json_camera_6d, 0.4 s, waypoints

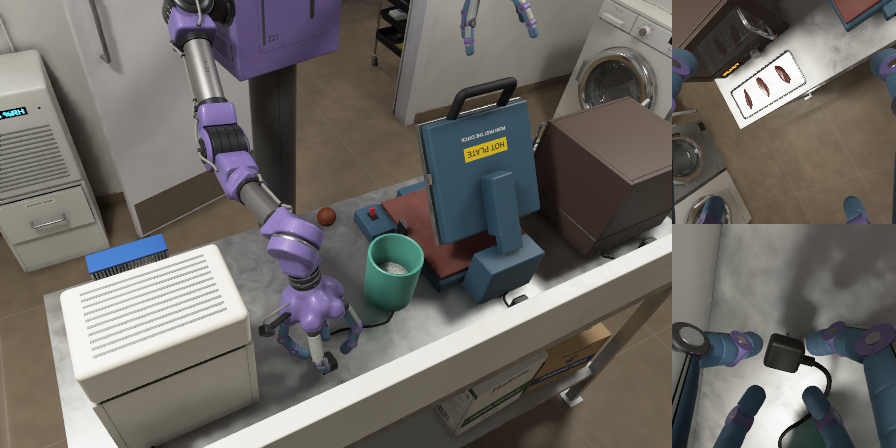R -24 254 1050, 18 82 54, -1 -55 84, 61, tips 0 -41 179, 41 0 179, 0 40 178, -40 0 179. L 429 -510 1376, 31 80 51, -76 53 -38, 195, tips 0 110 179, 110 0 179, 0 -110 179, -110 0 179. Camera 1881, 6 -69 -72
{"right": {"position": [-0.024, 0.254, 1.050], "rotation": [-0.984, 0.153, 0.086, -0.012, -0.546, 0.838], "gripper": 0.061, "thumb": [0.000, -0.041, 0.179], "index": [0.041, 0.000, 0.179], "middle": [0.000, 0.040, 0.178], "ring": [-0.040, 0.000, 0.179]}, "left": {"position": [0.429, -0.510, 1.376], "rotation": [0.573, 0.266, -0.775, -0.758, 0.533, -0.377], "gripper": 0.195, "thumb": [0.000, 0.110, 0.179], "index": [0.110, 0.000, 0.179], "middle": [0.000, -0.110, 0.179], "ring": [-0.110, 0.000, 0.179]}}

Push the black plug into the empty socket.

{"right": {"position": [-0.019, 0.276, 1.065], "rotation": [-0.984, 0.155, 0.087, -0.013, -0.547, 0.837], "gripper": 0.062, "thumb": [0.000, -0.041, 0.179], "index": [0.041, 0.000, 0.179], "middle": [0.000, 0.041, 0.178], "ring": [-0.041, 0.000, 0.179]}, "left": {"position": [0.429, -0.510, 1.376], "rotation": [0.572, 0.266, -0.775, -0.758, 0.533, -0.376], "gripper": 0.195, "thumb": [0.000, 0.110, 0.179], "index": [0.110, 0.000, 0.179], "middle": [0.000, -0.110, 0.179], "ring": [-0.110, 0.000, 0.179]}}
